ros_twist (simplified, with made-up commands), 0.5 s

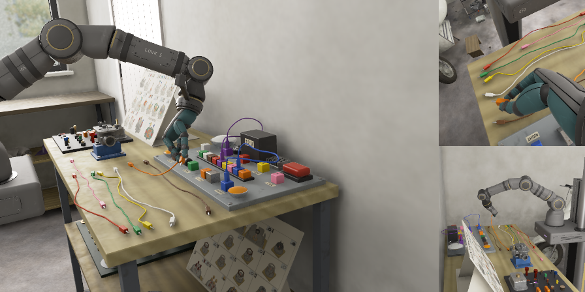R 463 -225 124, -15 -76 -64, -57 59 -57, 1, tips 14 28 105, 14 46 106, 6 38 54. Base. Camera 135 -1035 378, 45 85 -26, 88 -48 -6

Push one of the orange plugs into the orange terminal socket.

twist: {linear: {x: 0.045, y: 0.044, z: 0.047}, angular: {x: 0.07, y: -0.51, z: -0.51}}
gripper: {position: 0.000}
thumb: {thumb_x: 0.000, thumb_y: 0.000, thumb_z: 0.000}
index: {index_x: 0.000, index_y: 0.000, index_z: 0.000}
middle: {middle_x: 0.000, middle_y: 0.000, middle_z: 0.000}
cmd_vel: {linear: {x: 0.000, y: 0.000}, angular: {z: 0.000}}
